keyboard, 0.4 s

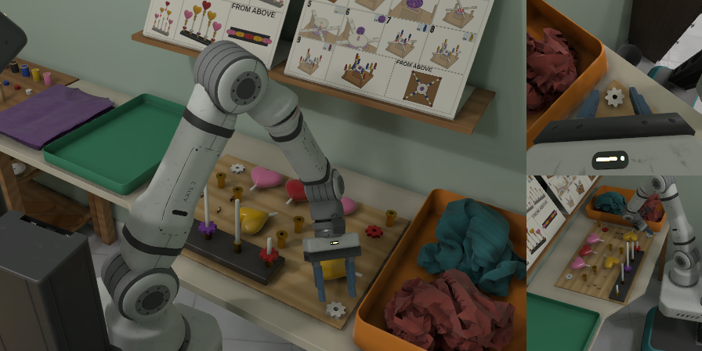R 172 846 795, 13 79 -60, -98 0 -22, 55. Base. Camera 1685, 1 57 82, 100 -2 0

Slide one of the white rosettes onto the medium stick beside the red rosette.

> d1 f3 s1
